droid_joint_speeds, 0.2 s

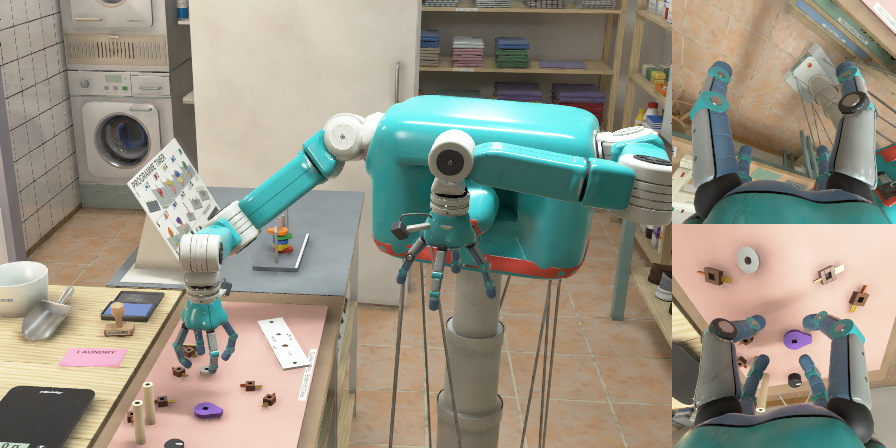R joints 18 48 -10 101 -129 106 155, 410 -426 99, 0 -1 -100, 70 71 0, 57, tips 0 -35 124, 35 0 123, 0 35 123, -35 0 123. L joints 93 29 -66 91 -83 97 -8, 419 24 330, 0 0 -100, 0 -100 0, 126, tips 0 73 123, 73 0 123, 0 -73 123, -73 0 123. Torso joints 585. Base. Camera 1638 296 902, -87 -33 -35, -35 94 0

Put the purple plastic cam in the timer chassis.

[0.49, -0.23, -0.40, -0.73, -0.18, -0.28, -0.41, 0.55, 0.000, 0.000, 0.000, 0.000, 0.000, 0.000, 0.000, 0.000, 0.000, 0.000, 0.000, 0.000, 0.00, 0.00, 0.00, 0.01, 0.00, 0.00, 0.01, 0.00, 0.000, 0.000, 0.000, 0.000, 0.000, 0.000, 0.000, 0.000, 0.000, 0.000, 0.000, 0.000, 0.000, 0.000, 0.000, 0.00]
